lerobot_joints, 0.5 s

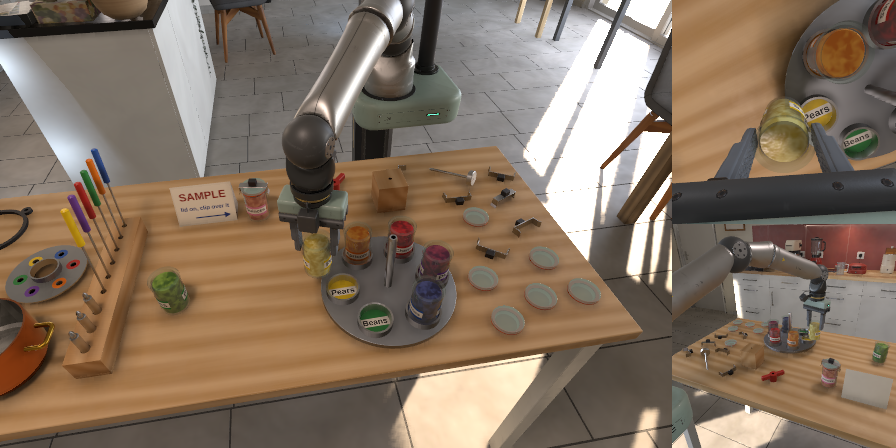R joints 16 59 -21 54 19 70 -14, 664 -295 119, 0 0 -100, 35 94 0, 57. Torso joints 513. Base. Camera 1168 -327 667, -71 10 -70, 15 99 -2
{"j1.pos": 16.1, "j2.pos": 58.8, "j3.pos": -21.1, "j4.pos": 53.7, "j5.pos": 19.2, "j6.pos": 70.3, "j7.pos": -13.8, "grip.pos": 52, "t1.pos": 512.9, "forward.pos": 0.0, "left.pos": 0.0, "turn_left.pos": 0.0}

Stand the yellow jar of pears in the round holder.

{"j1.pos": 13.2, "j2.pos": 62.9, "j3.pos": -20.5, "j4.pos": 47.4, "j5.pos": 19.2, "j6.pos": 72.2, "j7.pos": -8.7, "grip.pos": 42, "t1.pos": 513.0, "forward.pos": 0.0, "left.pos": -0.2, "turn_left.pos": 0.0}
